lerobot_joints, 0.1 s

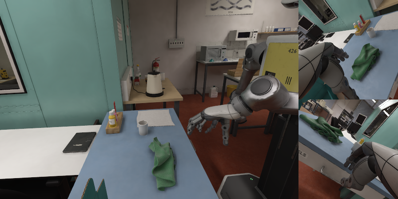R joints -6 25 -58 119 -49 -68 71, 428 -103 842, 42 -2 -91, 91 -3 42, 30, tips 15 27 134, 25 73 136, 6 73 135, -11 73 131. L joints 48 78 -63 134 40 -46 52, 568 227 1049, 12 -7 -99, -84 53 -14, 104, tips 9 11 133, 25 -113 135, 6 -113 136, -11 -113 131. Torso joints 802. Base. Camera 806 680 1381, -6 -93 -36, -100 8 -4
{"right_j1.pos": -6.3, "right_j2.pos": 24.9, "right_j3.pos": -57.8, "right_j4.pos": 119.5, "right_j5.pos": -48.9, "right_j6.pos": -67.8, "right_j7.pos": 70.9, "right_grip.pos": 29, "right_thumb_x.pos": 14.6, "right_thumb_y.pos": 26.8, "right_thumb_z.pos": 134.3, "right_index_x.pos": 24.8, "right_index_y.pos": 72.8, "right_index_z.pos": 135.6, "right_middle_x.pos": 6.4, "right_middle_y.pos": 73.0, "right_middle_z.pos": 135.4, "right_ring_x.pos": -11.3, "right_ring_y.pos": 73.4, "right_ring_z.pos": 131.4, "left_j1.pos": 48.2, "left_j2.pos": 78.3, "left_j3.pos": -63.1, "left_j4.pos": 134.1, "left_j5.pos": 40.3, "left_j6.pos": -45.6, "left_j7.pos": 52.3, "left_grip.pos": 100, "left_thumb_x.pos": 8.7, "left_thumb_y.pos": 10.6, "left_thumb_z.pos": 132.8, "left_index_x.pos": 25.2, "left_index_y.pos": -112.5, "left_index_z.pos": 134.7, "left_middle_x.pos": 6.3, "left_middle_y.pos": -112.7, "left_middle_z.pos": 135.6, "left_ring_x.pos": -11.2, "left_ring_y.pos": -113.0, "left_ring_z.pos": 131.5, "t1.pos": 801.5, "forward.pos": 0.0, "left.pos": 0.0, "turn_left.pos": 0.0}

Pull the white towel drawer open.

{"right_j1.pos": -7.1, "right_j2.pos": 25.3, "right_j3.pos": -57.3, "right_j4.pos": 109.1, "right_j5.pos": -61.1, "right_j6.pos": -59.3, "right_j7.pos": 84.3, "right_grip.pos": 28, "right_thumb_x.pos": 14.6, "right_thumb_y.pos": 27.9, "right_thumb_z.pos": 133.4, "right_index_x.pos": 24.8, "right_index_y.pos": 72.3, "right_index_z.pos": 135.6, "right_middle_x.pos": 6.5, "right_middle_y.pos": 72.6, "right_middle_z.pos": 135.4, "right_ring_x.pos": -11.3, "right_ring_y.pos": 72.9, "right_ring_z.pos": 131.4, "left_j1.pos": 48.1, "left_j2.pos": 78.2, "left_j3.pos": -63.1, "left_j4.pos": 134.1, "left_j5.pos": 40.3, "left_j6.pos": -45.6, "left_j7.pos": 52.3, "left_grip.pos": 100, "left_thumb_x.pos": 8.8, "left_thumb_y.pos": 9.9, "left_thumb_z.pos": 133.0, "left_index_x.pos": 25.2, "left_index_y.pos": -112.7, "left_index_z.pos": 134.6, "left_middle_x.pos": 6.3, "left_middle_y.pos": -112.9, "left_middle_z.pos": 135.6, "left_ring_x.pos": -11.3, "left_ring_y.pos": -112.9, "left_ring_z.pos": 131.5, "t1.pos": 801.8, "forward.pos": -0.1, "left.pos": 0.1, "turn_left.pos": 0.0}
